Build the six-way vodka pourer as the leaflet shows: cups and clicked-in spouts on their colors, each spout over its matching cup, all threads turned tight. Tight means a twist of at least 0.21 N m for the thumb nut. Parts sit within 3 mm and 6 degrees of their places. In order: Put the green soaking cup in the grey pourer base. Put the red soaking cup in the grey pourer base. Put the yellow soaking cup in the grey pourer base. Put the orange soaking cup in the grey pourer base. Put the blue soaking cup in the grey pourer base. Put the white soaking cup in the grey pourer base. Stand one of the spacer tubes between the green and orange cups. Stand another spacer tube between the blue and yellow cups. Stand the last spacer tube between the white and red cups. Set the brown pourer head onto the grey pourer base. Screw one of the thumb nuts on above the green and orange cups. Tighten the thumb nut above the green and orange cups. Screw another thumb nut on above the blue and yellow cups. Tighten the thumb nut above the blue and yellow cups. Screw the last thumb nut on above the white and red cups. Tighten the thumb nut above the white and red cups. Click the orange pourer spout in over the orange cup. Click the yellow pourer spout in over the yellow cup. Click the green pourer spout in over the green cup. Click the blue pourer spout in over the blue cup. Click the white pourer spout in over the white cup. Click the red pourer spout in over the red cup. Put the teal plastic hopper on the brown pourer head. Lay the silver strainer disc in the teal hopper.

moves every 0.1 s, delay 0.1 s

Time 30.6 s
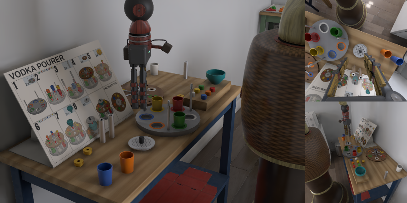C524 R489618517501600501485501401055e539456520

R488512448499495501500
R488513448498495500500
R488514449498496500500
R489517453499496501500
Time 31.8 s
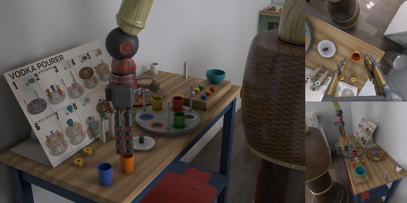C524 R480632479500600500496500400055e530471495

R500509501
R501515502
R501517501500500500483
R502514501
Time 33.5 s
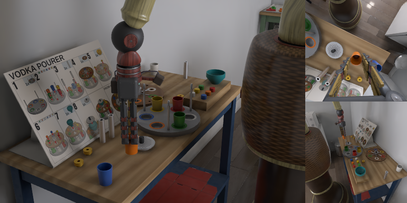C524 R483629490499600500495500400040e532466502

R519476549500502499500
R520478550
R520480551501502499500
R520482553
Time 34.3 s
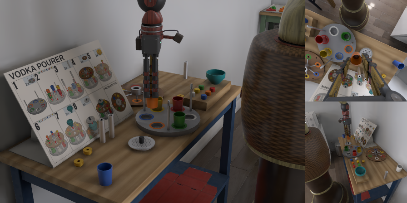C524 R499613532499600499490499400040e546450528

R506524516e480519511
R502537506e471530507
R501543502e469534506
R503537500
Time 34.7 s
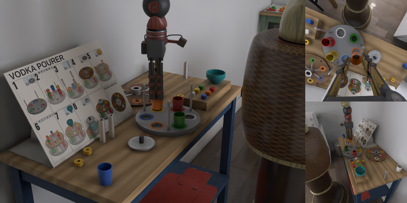C524 R501622540500600500489500401040e541456534

R502522500
R502509500
hold
hold
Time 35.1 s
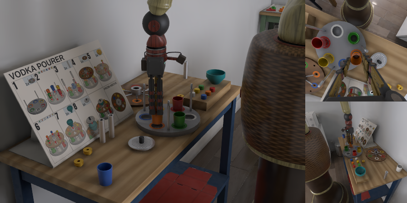C524 R502634540500600500489500401040e534465535

hold
R499504501
R499509502
R500511502
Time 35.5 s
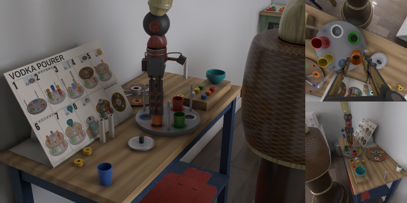C524 R501635540500600500489500401040e533467535

R500509501
hold
R501501500500500501500
hold
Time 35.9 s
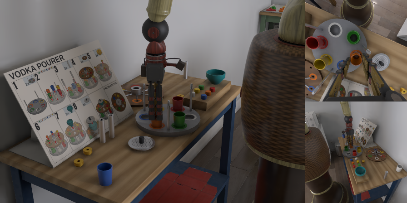C524 R501639540501600500489500401040e531469535

hold
R501498501500500500515
R501497501
hold
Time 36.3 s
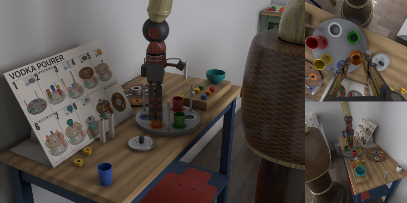C524 R501639540500600500489500401039e531469536

hold
hold
R502497500
R501492500
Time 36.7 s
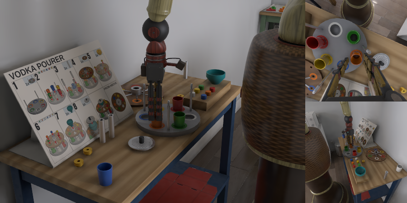C524 R501638540500600500489500401055e532469535

R501484500
R501469501
R502457501
R501451501
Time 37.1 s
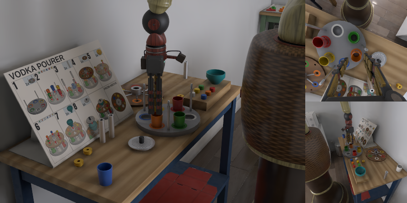C524 R501627541500600500489500401055e538459534

R501454498
R496466490
R491479479
R484491466
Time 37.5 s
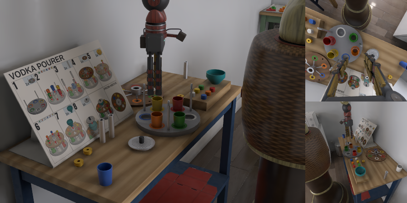C524 R500614538500600500489500401055e545450532

R480498456
R478502451
R478504451
R479506452
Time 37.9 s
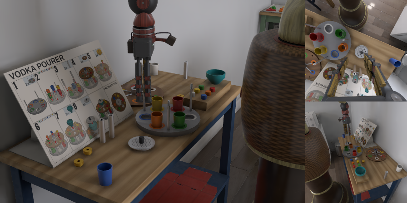C524 R490614517500600501489501401055e541452519

R479508452
R478509452
R478510452
R479511452
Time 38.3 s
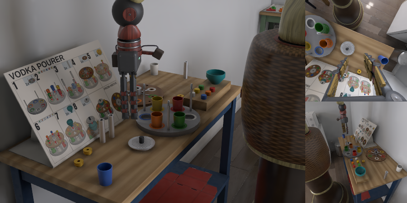C524 R482617499501600501489501401055e536457510

R479512452
R479514453
R478516454
R481518458
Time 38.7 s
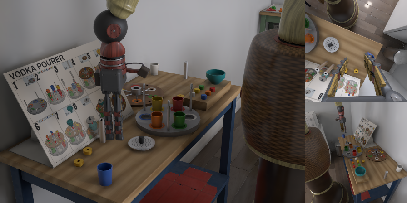C524 R472624477501600501489501401055e529469495

R483519463
R489517475
R495513487
R499506496
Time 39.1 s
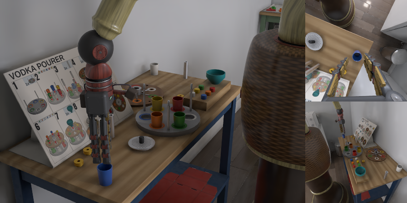C524 R466632465501600501489501401055e525478488

hold
hold
hold
R501502501
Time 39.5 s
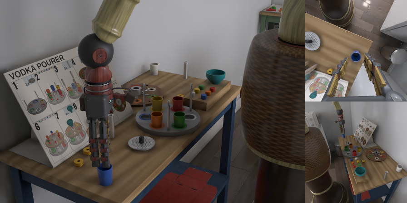C524 R466633465500600500489500401055e525479488

R501507501
R501514501
R501517501500500500483
R502514501
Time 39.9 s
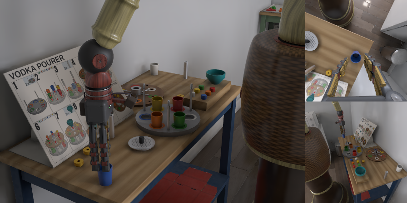C524 R466637465500600500489500401055e524481488

R501507501500500501500
R502502501
hold
hold
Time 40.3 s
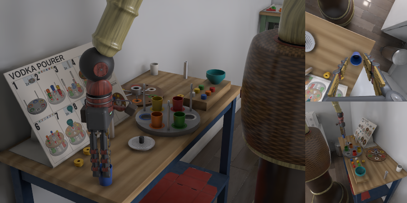C524 R466641465500600500489500401047e523485487

R501498500
hold
hold
R501498501500500500497
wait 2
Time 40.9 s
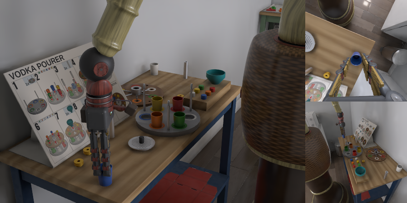C524 R466641465500600500489500401040e523485487

R502492501
R503484504500501500500
R505477515500503500500
R510474529500504500500
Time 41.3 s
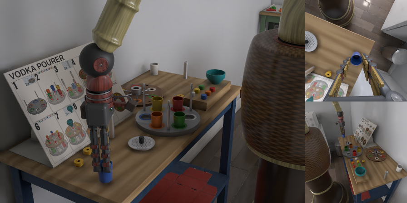C524 R466637466500600500488500401039e523483488

R513474541500505500500
R515476547500506500500
R515479550500507500500
R516481550500507500500
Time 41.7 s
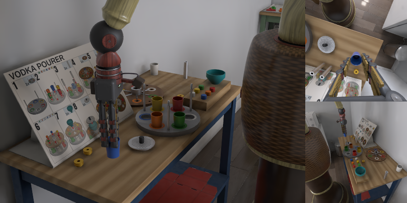C524 R471628483500600500481500402039e527472497

R516483550501507500500
R516484550501506500500
R516485551501506499500
R516485552500507499500
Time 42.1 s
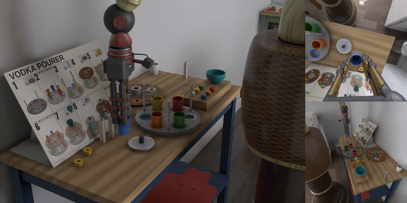C524 R477621504499600500471499404039e532463510

R516485552501507500500
R517487552501506500500
R516488551501506500500
R516489552501507499500
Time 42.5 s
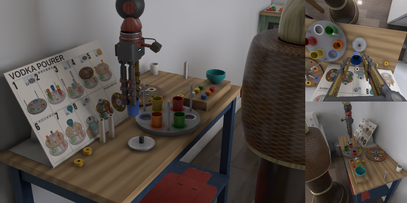C524 R483616525499600499462499407039e537457523

R516491553501507499500
R516493552501506500500
R515497548501506500500
R513502542501505500500
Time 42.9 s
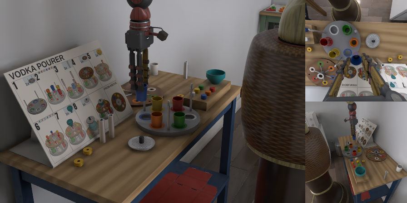C524 R490613549499600500453499412039e542453538

R509513528501503499500
R505525514501502499500
R502536504
R501541501
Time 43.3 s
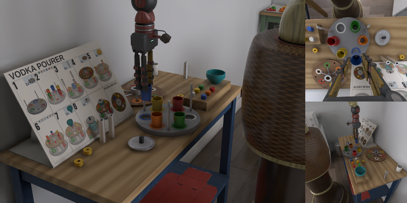C524 R492621557501600500450500414039e540457543

R501533500500500501500
R502520500
R502507501
hold
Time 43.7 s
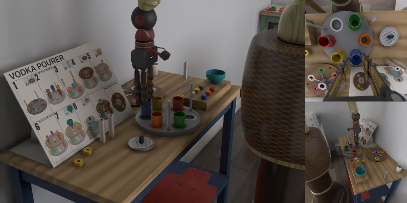C524 R492633557500600500450500414039e533467545

R501499500
hold
hold
hold
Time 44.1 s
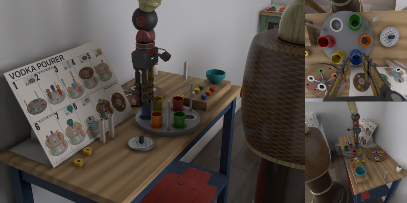C524 R492634557500600500450500414039e533468545

R501503502
R501508502
R501510502
R501509501
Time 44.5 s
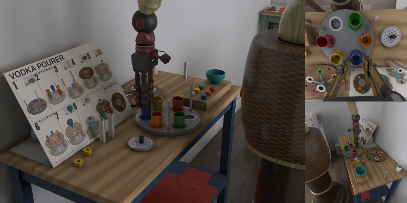C524 R492636557500600500450500414039e532470546

hold
R502502500
hold
hold
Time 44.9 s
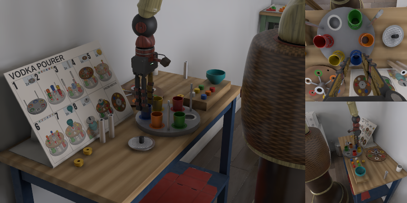C524 R492639557500600500450500414040e531472546

R501498501500500500515
R501497501
hold
hold
hold
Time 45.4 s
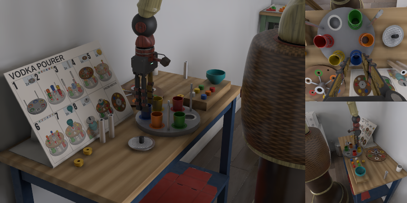C524 R492638557500600500450500414041e531472546

R501497500
R502492500
R502483500
R501468500
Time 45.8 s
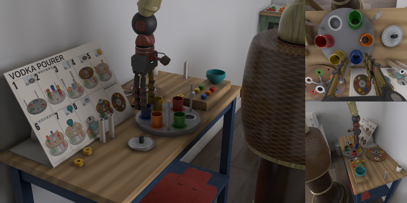C524 R492636557500600500450500414055e531471546

R501455501
R501450501
R502454504
R502466516
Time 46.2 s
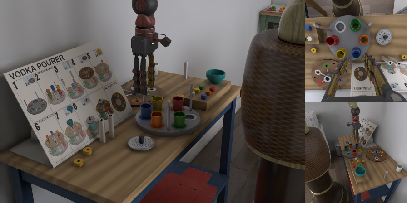C524 R492619557499600500450500414055e539459544

R502477531
R503488545500501499500
R504494553
R505498556500501500500
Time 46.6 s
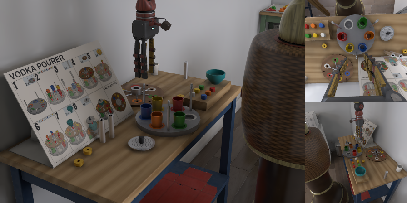C524 R493611574500600500449500414055e545453551

R505500557
R506502556501501500500
R506503556501501500500
R505504556
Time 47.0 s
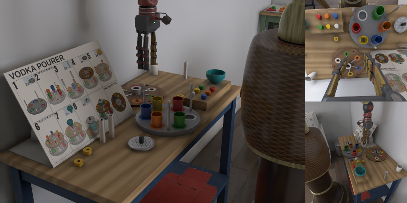C524 R495612597500600499448499415055e547457564

R505506556501501500500
R505507555
R504507555501501500500
R504507554
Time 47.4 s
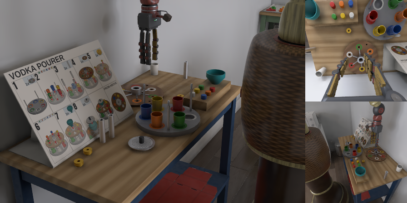C524 R496615621500600499447499415055e548465577

R505508554501501500500
R504509554
R504510554501501501500
R504510554
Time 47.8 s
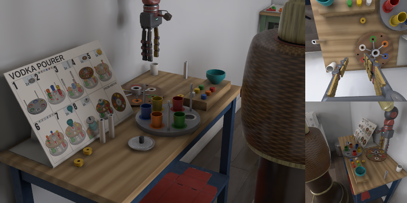C524 R498619641500600499446499416055e548472587

R505511553501501500500
R504512552
R503514552502501500500
R503515549
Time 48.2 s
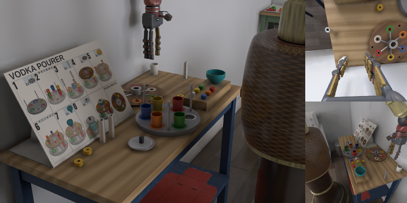C524 R499624664500600499445499416055e550485599

R504516543501501501500
R503514529501501501500
R502512516
R500505504
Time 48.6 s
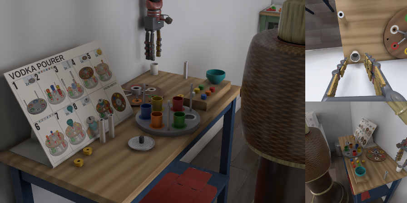C524 R500632680500600499444499417055e551501609

R500500499
hold
hold
hold
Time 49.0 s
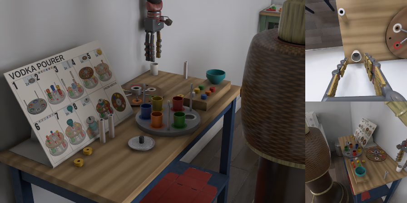C524 R500633680500600500444500417055e551503609

hold
R500498498
R500497497
R500497497
